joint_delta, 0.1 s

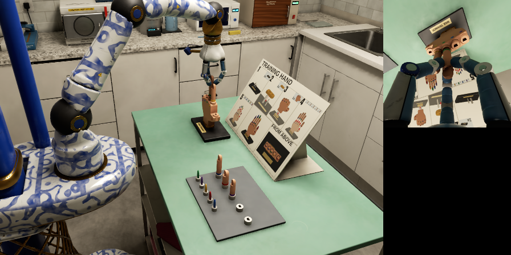R joints -22 33 1 72 0 73 -11, 562 203 215, 3 1 -100, 84 55 3, 13, tips 0 -14 146, 13 7 146, -13 7 146. Torso joints 540. Base. Camera 133 -892 715, 26 82 -52, 95 -30 1

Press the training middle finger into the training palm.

R487498480508511494493487t500519489i476486483m525487483 B500500500
